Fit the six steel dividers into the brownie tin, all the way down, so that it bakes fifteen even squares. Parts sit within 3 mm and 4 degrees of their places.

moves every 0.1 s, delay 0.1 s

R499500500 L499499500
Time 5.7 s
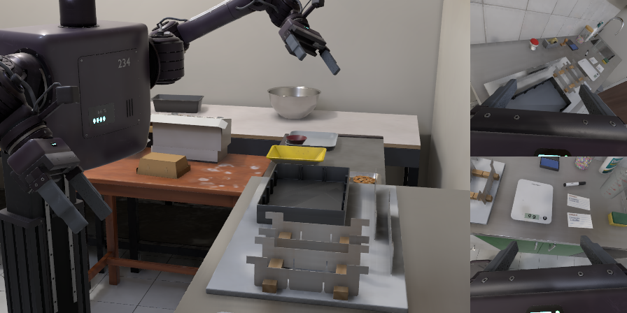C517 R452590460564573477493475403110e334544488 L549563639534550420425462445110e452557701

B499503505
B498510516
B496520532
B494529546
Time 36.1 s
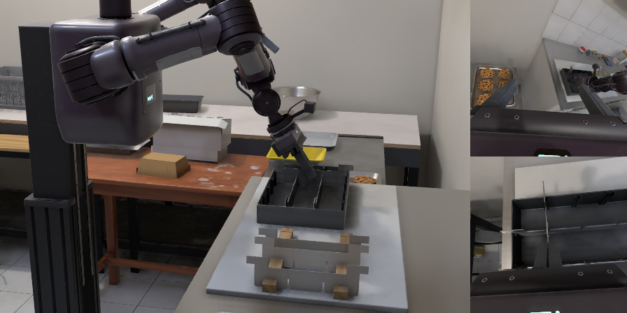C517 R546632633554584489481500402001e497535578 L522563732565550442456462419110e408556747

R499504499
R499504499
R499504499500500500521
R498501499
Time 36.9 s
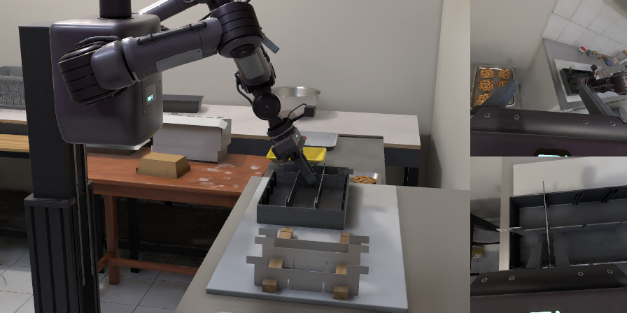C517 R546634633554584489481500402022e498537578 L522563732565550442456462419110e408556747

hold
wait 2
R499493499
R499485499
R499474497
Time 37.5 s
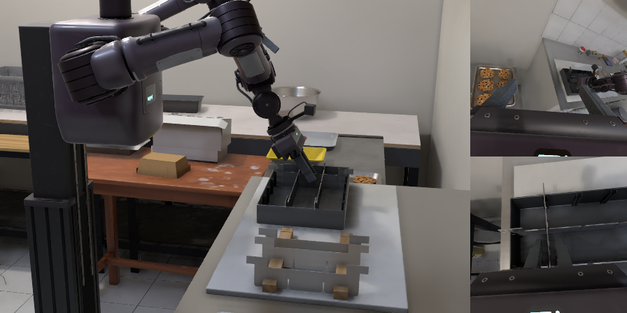C517 R546632633554584489481500402022e498536578 L522563732565550442456462419110e408556747

R498466493e493479492
R497468481
R496476467
R496486456
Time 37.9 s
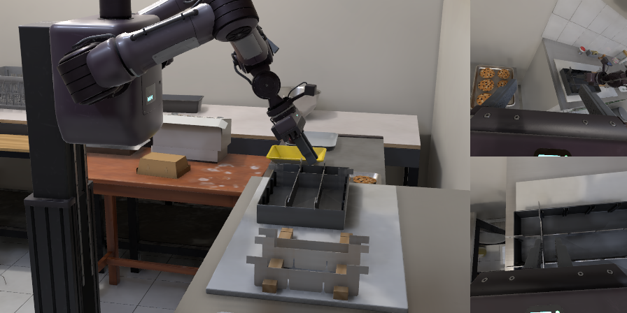C517 R546620629554583489481500402022e495528572 L522563732565550442456462419110e408557747

R495495449
R494499447
R494499447e485496455
R494499447e481496456
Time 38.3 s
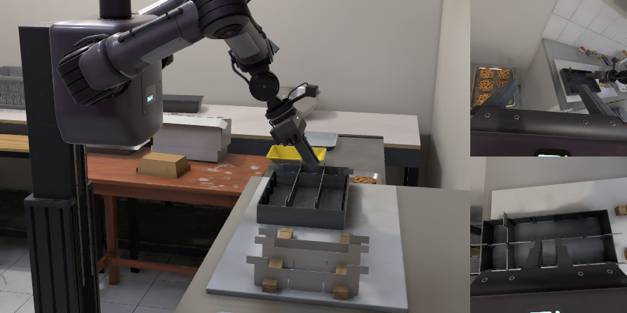C517 R544617605554584490481500402022e491524552 L522563732564550442456462419110e408556747

R493499448e478499456
R493500448
R494500447
R495499446
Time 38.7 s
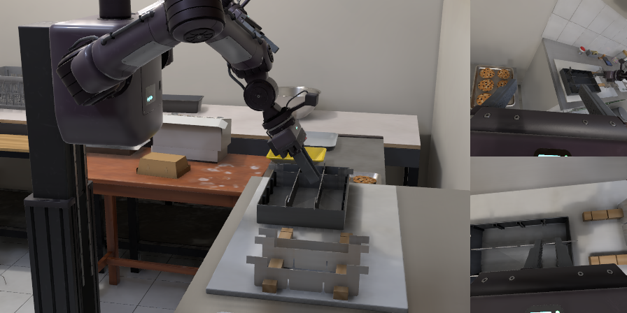C517 R542617582554583490481500402022e481524531 L522563732565550442456462419110e408556747

R494499447
R494500448e463521460
R494500448e459525462
R494500448e458529467
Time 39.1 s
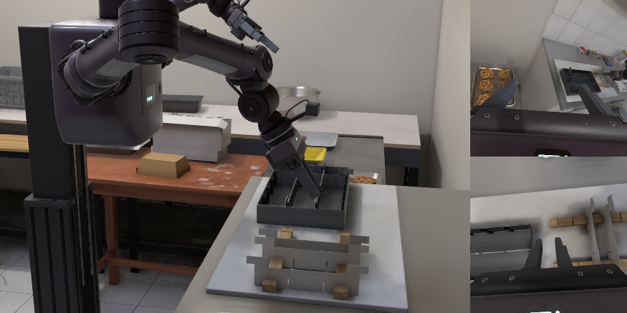C517 R540617559554584490481500402022e464530511 L522563732565550442456462419110e408556747

R494501449
R495507455
R496511465e475522488
R497513480e486516493
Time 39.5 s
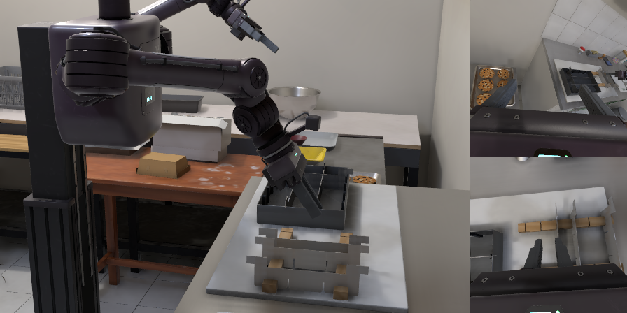C517 R538619538554584490481500402022e446542499 L522563732565550442456462419110e408556747

R499512492e497507498
R499507498e502503500
hold
hold
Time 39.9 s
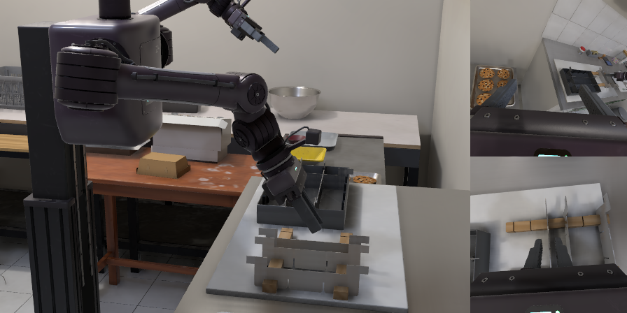C517 R537623534554584489481500402022e443547497 L522563732564550442456462419110e408556747

hold
R498505500
R499512500
R499519500
R499522500500500499478
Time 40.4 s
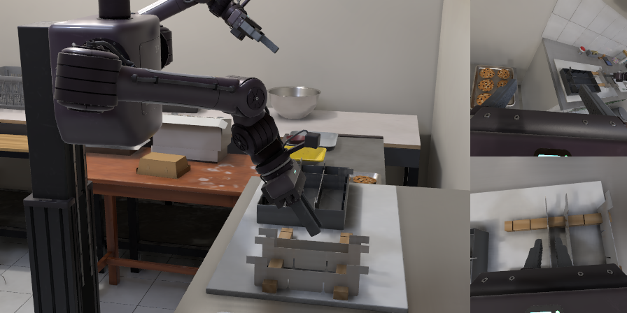C517 R537626534554584489481500402022e443547497 L522563732565550442456462419110e408556747

R499519499
R498514499
R498507500
hold
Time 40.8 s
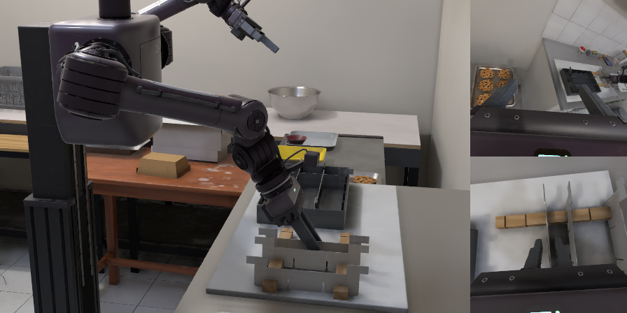C517 R537634534554583489481500402022e444550497 L522563732565550442456462419110e408556747

hold
hold
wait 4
R500499500
hold
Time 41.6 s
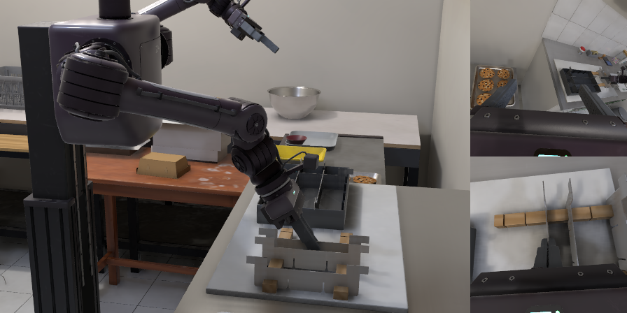C517 R537635534554583489481500402001e444550497 L522563732565550442456462419110e408556747

hold
hold
R499493500
R499485500
R499474501
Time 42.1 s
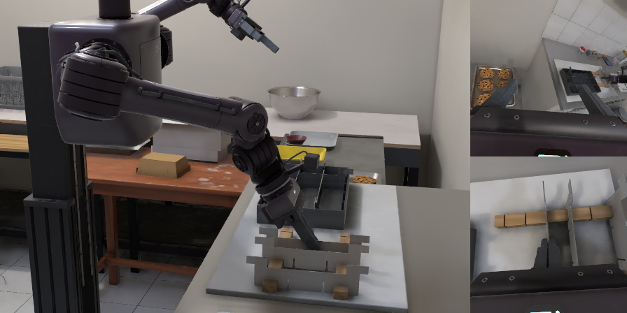C517 R537634534554583489481500402001e444550497 L522563732565550442456462419110e408556747

R499467505
R500466516
R502471528500500501500
R503482540
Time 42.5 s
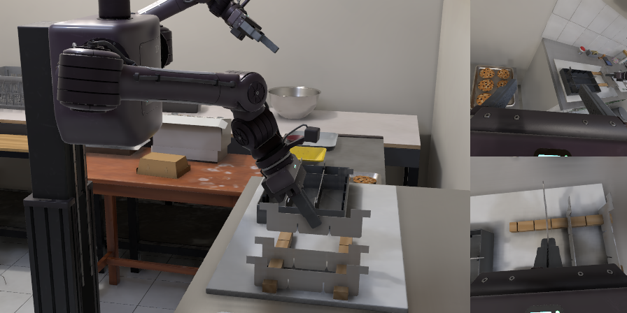C517 R537621538555583489481500402001e445546498 L522563732565550442456462419110e408556747

R503491548500500501500
R502497551e545481527
R502499552500500501500e545482531
R502499552e544485536
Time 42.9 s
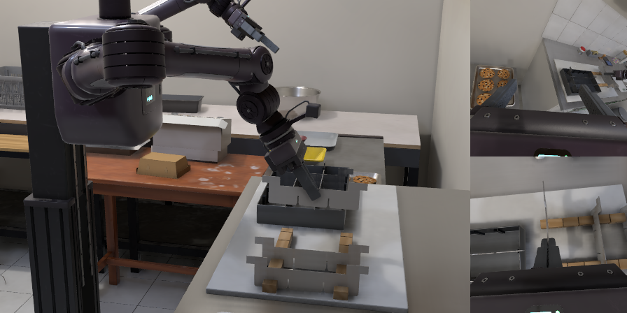C517 R539616555553584489481500402001e462538506 L522563732565550442456462418110e408556747

R502499552501500501500e541489539
R502500551e538490544
R503500552501500501500e533483550
R503499551e528485551
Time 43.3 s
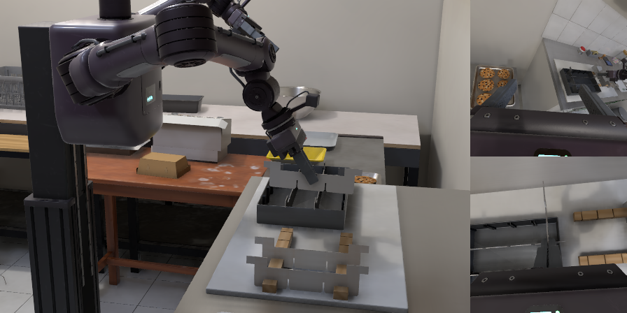C517 R541616581552585490481500402001e480532524 L522563732565550442456462418110e408556747

R502498551500500501500e523487552
R501500550e518488553
R502501547501499501500e514494549
R502504539
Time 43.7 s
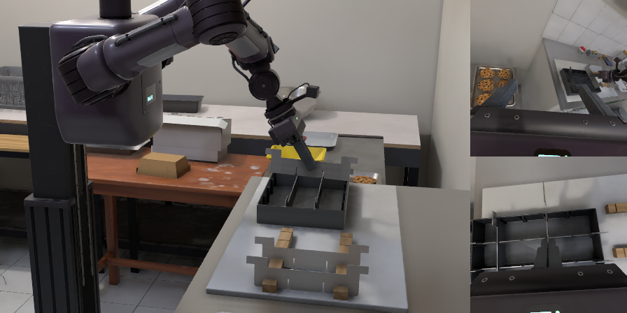C517 R542616605550586490480500402001e490526547 L522563732565550442456462419110e408556747

R501507529
R500509516
R499509505
R499505499
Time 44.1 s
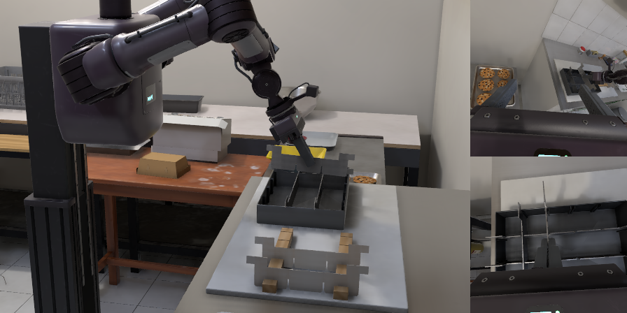C517 R543619619550586490481500402001e494528560 L522563732565550442456462419110e408556747

R499501498
hold
hold
hold
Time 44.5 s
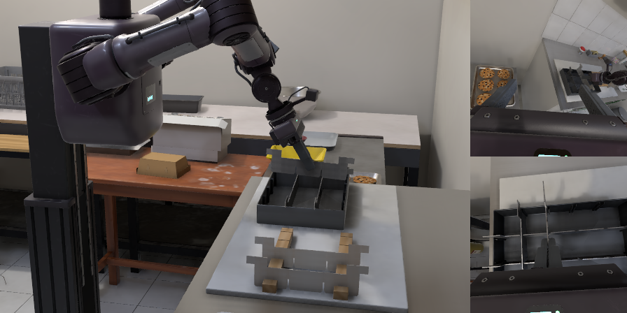C517 R543621619550586491481500402001e495529560 L522563732565550442456462419110e408556747

R498501499499501499500
R498503499
R498504499
R499505498
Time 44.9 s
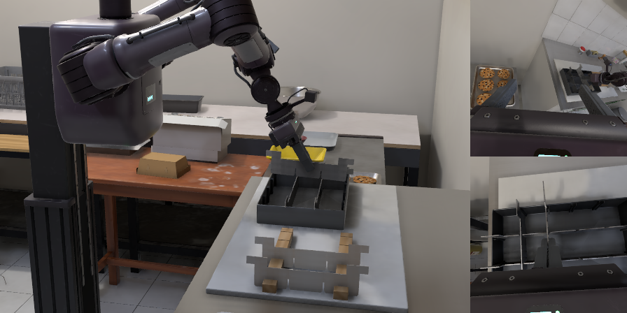C517 R543622619550586489480500402001e495529561 L522563732565550442456462419110e408556747

R500504498
R501502499
R500502499
R499502499500500499500
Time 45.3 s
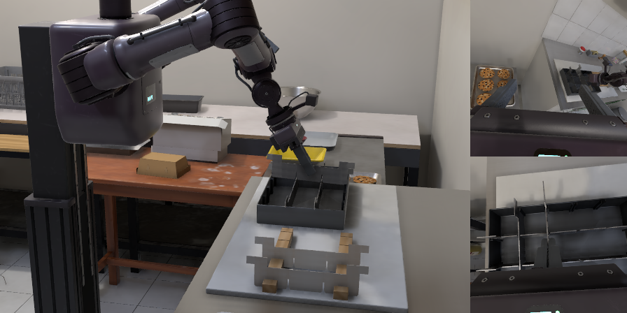C517 R544624618550586489480500402001e496530562 L522563732565550442456462419110e408556747

R499502500500500498500
R498503500500500497500
R498504499499500497500
R498504499499500498500
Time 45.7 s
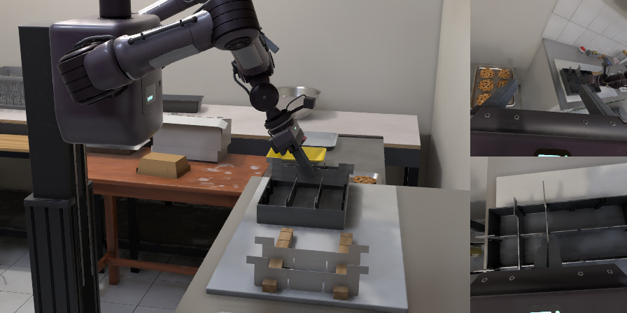C517 R544626618553584489480500402001e496531562 L522563732565550442456462419110e408556747

R498504499500500498500
R498505499
R498505499
R499505499
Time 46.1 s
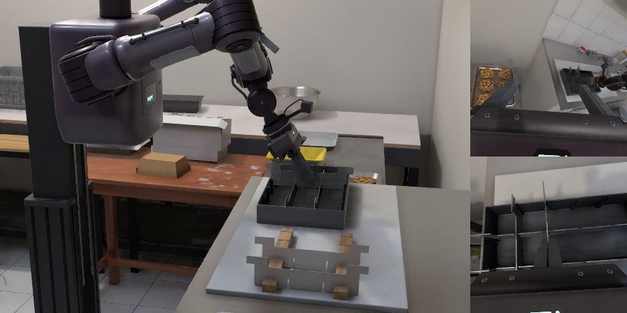C517 R543628618555583489480500402001e497532563 L522563732565550442456462419110e408556747

R499504499
R499504499
R499505499
R499505499
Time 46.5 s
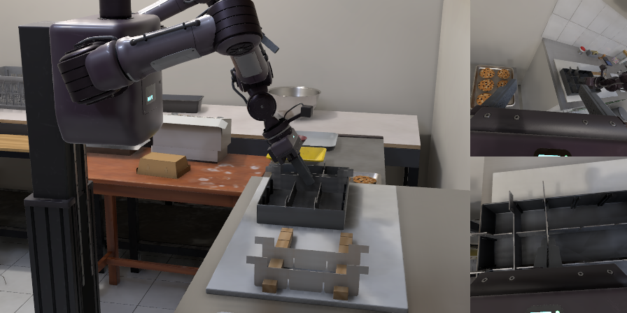C517 R544630618555583489480500402001e497534564 L522563732565550442456462419110e408556747

R499504500
R498504500
R498505499
R499505499500500500521
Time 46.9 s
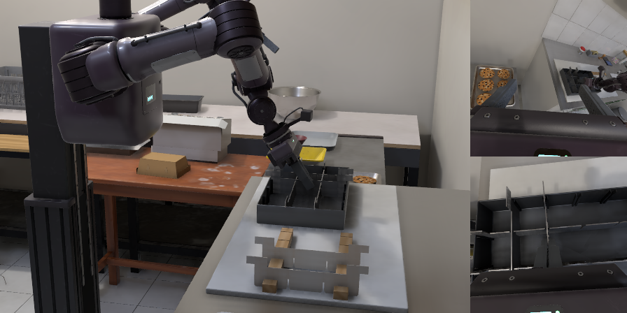C517 R543633618555583489480500402001e498535564 L522563732565550442456462419110e408556747

R499501499
R499499499
hold
hold
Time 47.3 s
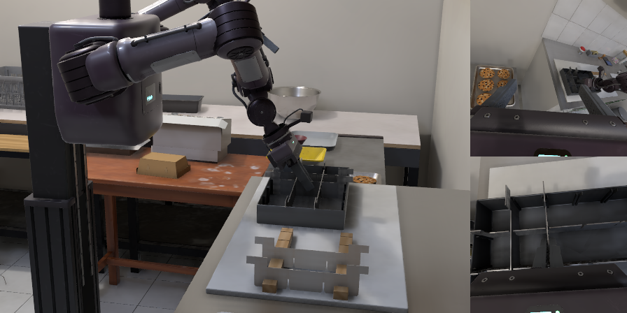C517 R543634618555583489480500402010e498536565 L522563732565550442456462419110e408556747

hold
hold
hold
hold
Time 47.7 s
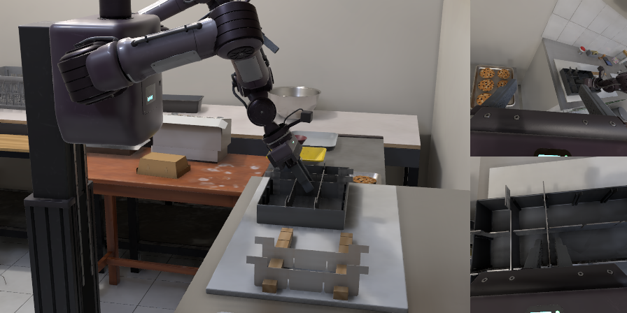C517 R543633618555583489480500402022e498536564 L522563732565550442456462419110e408556747

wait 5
R498494499
R498486498
R499475497
R499467494e491480492
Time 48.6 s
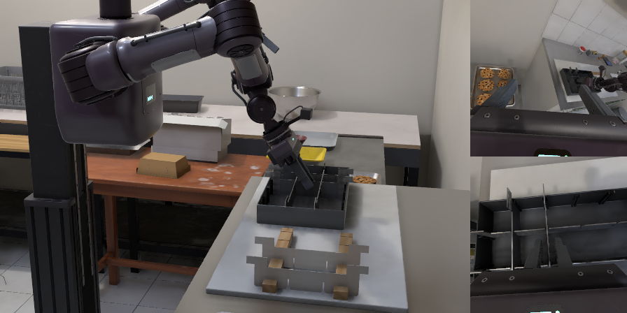C517 R543631618555583489480500402022e497534564 L522563732565550442456462419110e408556747

R497469483
R496475470
R495485458
R495494451
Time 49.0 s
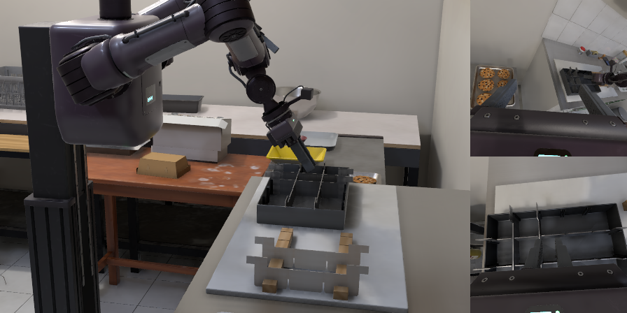C517 R543619613555583489480500402022e492526555 L522563732565550442456462419110e408557747

R495499449
R494500449e478499457
R494499449e473500457
R494499450e470505457
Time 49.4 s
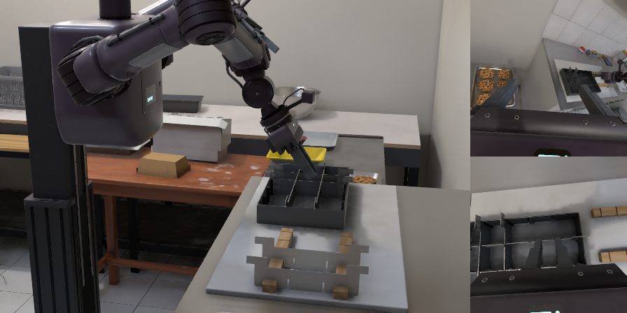C517 R541617589555583489480500402022e484525534 L522563732564550442456462419110e408556747

R494500450e466508458
R494500449e463510460
R494499448e460515462
R494499449e458525463
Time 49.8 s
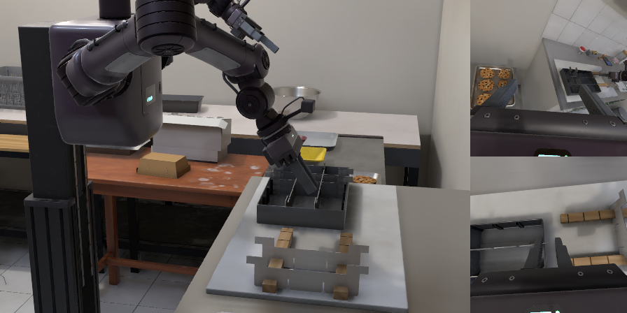C517 R539617567555583489480500402022e468528515 L522563732565550442456462419110e408557747

R494500449e456528467
R494500449e456530473
R495500450e459528480
R495502452
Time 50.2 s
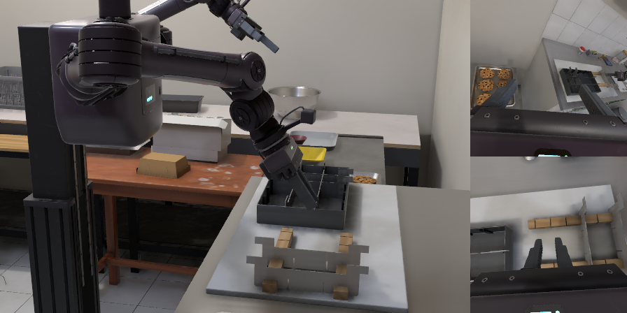C517 R536616544555583489480500402022e448540500 L522563732565550442456462419110e408556747

R495506459
R496511467500500500500
R498513481
R499511493
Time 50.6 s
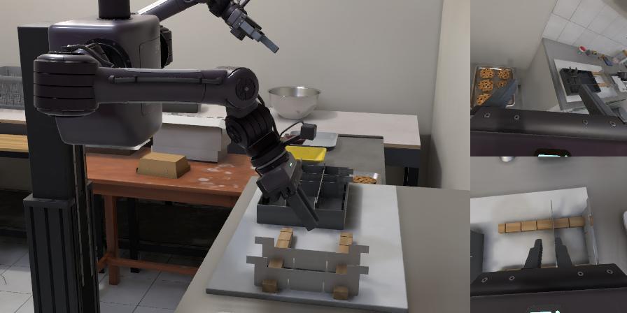C517 R535620526554583489481500402022e434549495 L522563732565550442456462419110e408556747

R499506499
hold
hold
R498500500
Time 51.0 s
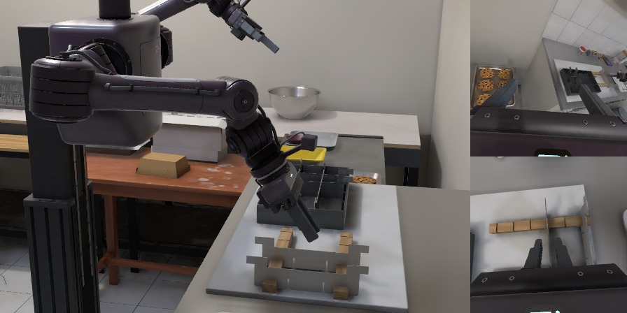C517 R535623524554583489480500402022e433551495 L522563732564550442456462419110e408556747

hold
hold
hold
R499500501
hold
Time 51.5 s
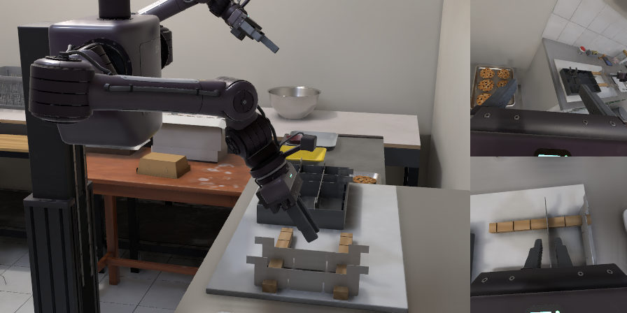C517 R535623524554583489480500402022e433551495 L522563732565550442456462419110e408556747

hold
hold
R500505499
R501511499
R501518499
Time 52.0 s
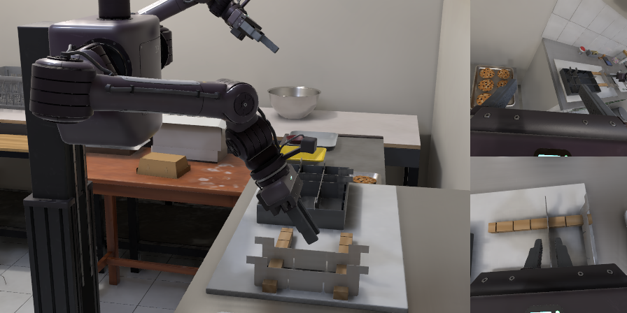C517 R535625524554583489480500402022e434551495 L522563732565550442456462419110e408556747

R500522499500500500478
R499519499
R499514500e502506500
R498507500e499505500
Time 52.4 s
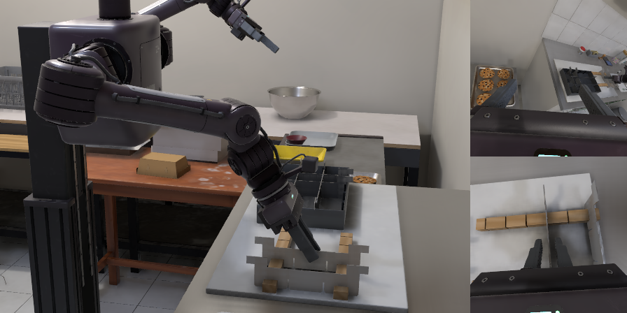C517 R535633524554583489480500402022e436552495 L522563732565550442456462419110e408556747

Re500501500
hold
hold
hold
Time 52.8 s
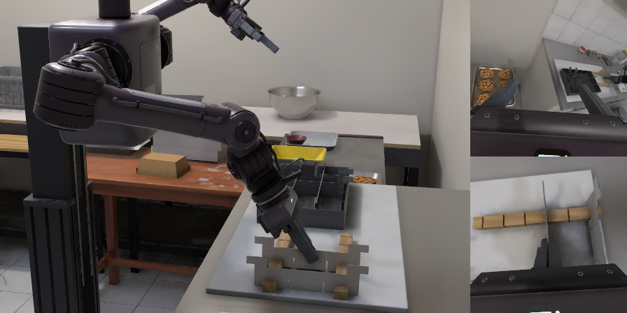C517 R535635524554583489480500402001e436553495 L522563732565550442456462419110e408556747

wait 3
R499499499
hold
hold
R499493500
R499485500
R499475500
R500467503
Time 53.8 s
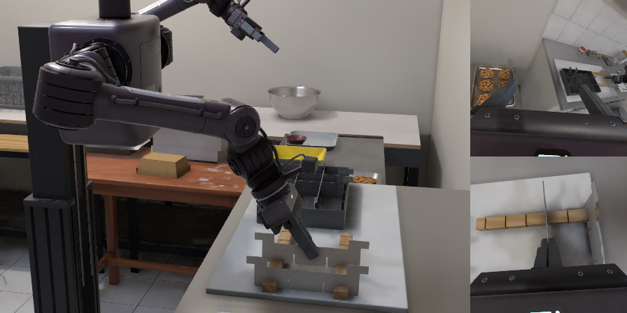C517 R535632524554583489480500402001e435553495 L522563732565550442456462419110e408556747

R500467513
R501471525501500501500
R502480537
R503490545500500501500
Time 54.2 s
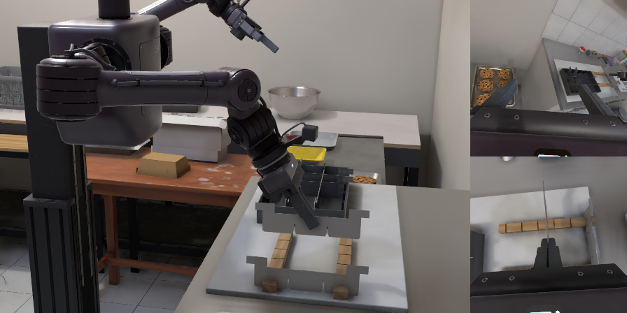C517 R535618530554584490481500402001e437549496 L522563732565550442456462418110e408556747

R503496550e542480515
R502498551500500501500e545480520
R501499550e546482525
R502499550501500501500e545484529
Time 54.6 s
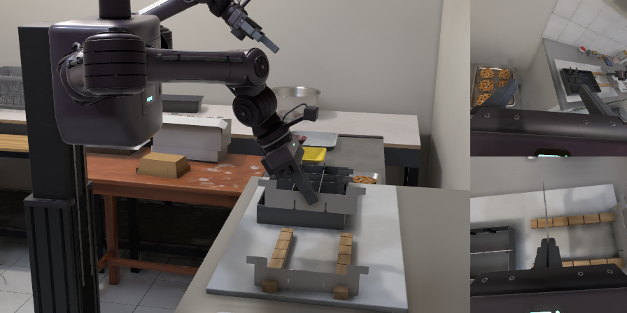C517 R537616548553584490481500402001e455541502 L522563732565550442456462418110e408556747

R502499550
R502499550500500501500
R502499551e539485543
R502499550501500501500e532480546
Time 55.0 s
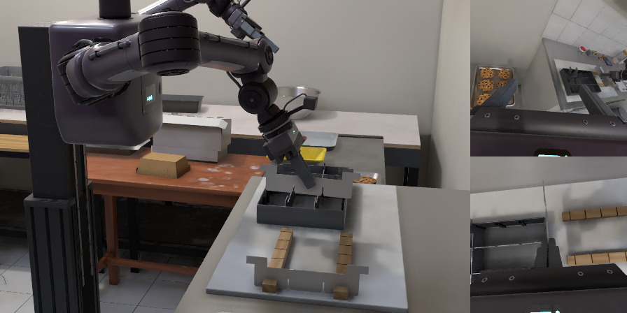C517 R539615574551585490480500402001e474535517 L522563732565550442456462418110e408556747

R501500548e526479548
R501501545e521483547
R501504537e517493539
R501507527e514502528
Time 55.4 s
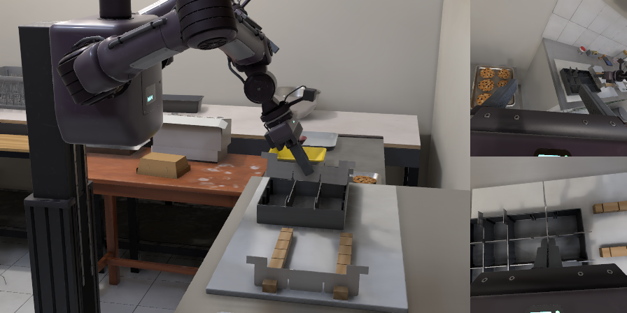C517 R540616596550586490480500402001e487527538 L522563732565550442456462418110e408556747

R500509514501499501500e509505516
R499509503
R498505499
R498501499
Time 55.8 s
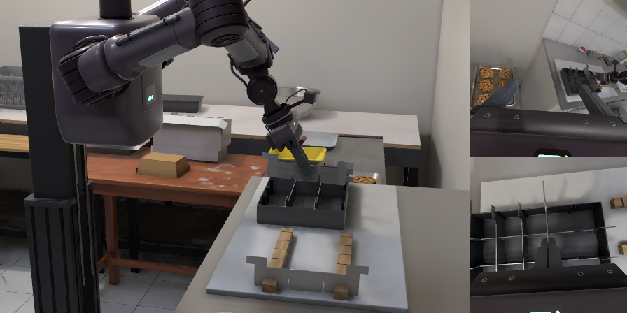C517 R541620604550586491481501402001e491528545 L522563732564550442456462419110e408556747

hold
hold
hold
R499502499499500499500
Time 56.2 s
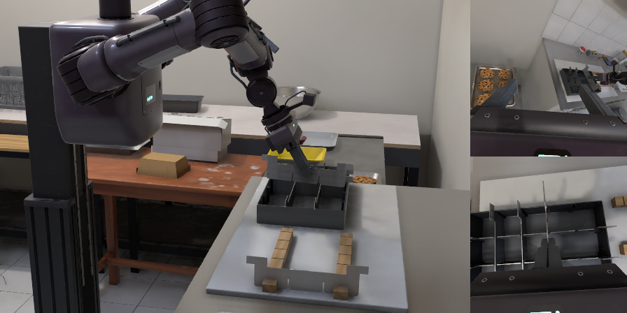C517 R540620604550586491481501402001e491528545 L522563732565550442456462419110e408556747

R499504499
R499505499
R499504499500501500500
R499504499
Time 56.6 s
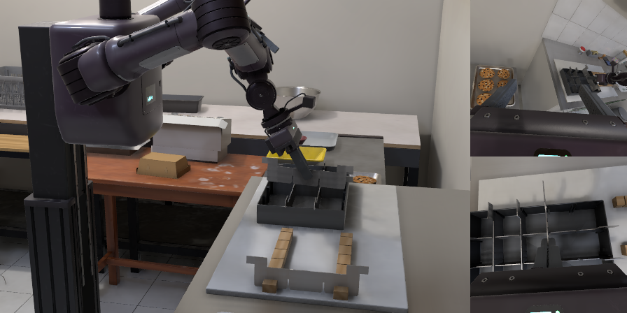C517 R540622604550586490481500402001e492529546 L522563732565550442456462419110e408556747

R500504499
R501503499
R501502499
R499502499500500499500
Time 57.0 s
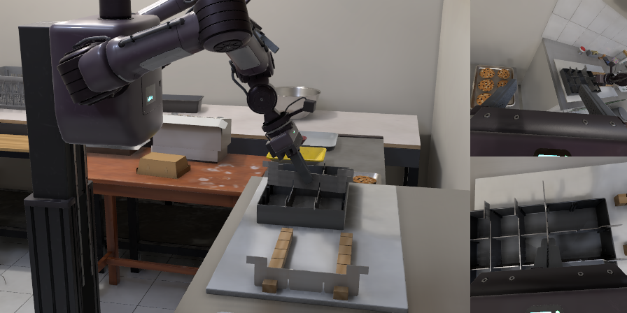C517 R541624604550586490480500402001e492530547 L522563732565550442456462419110e408556747

R499503499499500498500
R499504499499500497500
R499503499500500497500
R498504499500500498500
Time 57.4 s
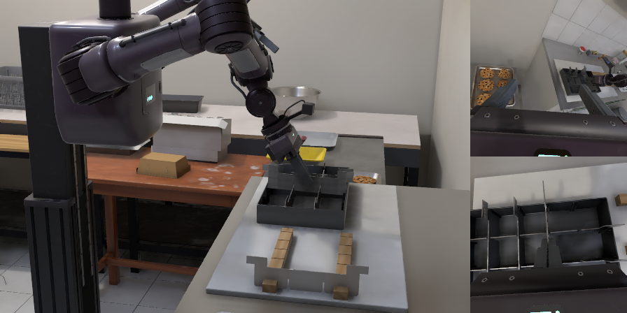C517 R541626604552585489480499402001e493531548 L522563732565550442456462419110e408556747

R498505499500500498500
R498505500
R498504500
R499504499
